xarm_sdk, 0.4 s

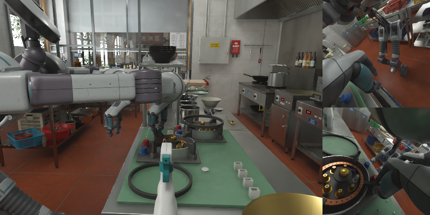R 604 249 92, -4 -6 -100, -86 -50 7, 0, tips 21 45 153, 24 71 155, 9 56 79. L 386 260 88, 0 0 -100, 60 80 0, 9, tips 21 -37 153, 23 -79 155, 9 -54 92. Camera 530 -849 466, 8 97 -22, 100 -9 1
right.set_servo_cartesian([604.2, 248.7, 91.7, 176.0, -1.9, -59.8])
right.set_gripper_position(0)
right.move_thumb(21.1, 44.6, 152.7)
right.move_index(24.2, 71.0, 154.7)
right.move_middle(8.8, 56.2, 78.6)
left.set_servo_cartesian([386.4, 260.4, 88.2, 180.0, 0.0, 143.3])
left.set_gripper_position(65)
left.move_thumb(21.3, -37.1, 153.5)
left.move_index(23.5, -79.0, 154.7)
left.move_middle(8.5, -54.3, 92.5)

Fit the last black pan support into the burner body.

right.set_servo_cartesian([604.2, 248.7, 101.4, 176.1, -1.9, -59.9])
right.set_gripper_position(4)
right.move_thumb(21.1, 43.6, 152.7)
right.move_index(24.3, 72.1, 154.7)
right.move_middle(8.8, 56.3, 78.7)
left.set_servo_cartesian([386.5, 260.3, 88.3, 180.0, 0.0, 143.3])
left.set_gripper_position(63)
left.move_thumb(21.3, -37.3, 153.5)
left.move_index(23.9, -78.7, 154.7)
left.move_middle(8.5, -53.7, 91.8)
